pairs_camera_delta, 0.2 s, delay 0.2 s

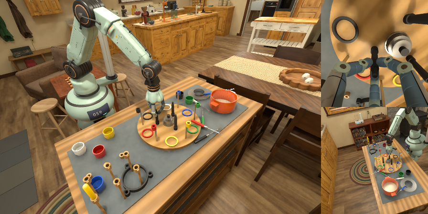R -23 31 831, 6 80 60, 75 36 -56, 10, tips 0 -12 146, 11 6 146, -12 7 146. Base. Camera 639, -6 -79 -61

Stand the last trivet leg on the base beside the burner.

position x=-1 y=-9 z=-7 grip=+11 thumb thumb_x=+0 thumb_y=-8 thumb_z=+0 index index_x=+7 index_y=+4 index_z=+0 middle middle_x=-7 middle_y=+4 middle_z=+0 | base forward=+0 left=+0 turn_left=+0.0
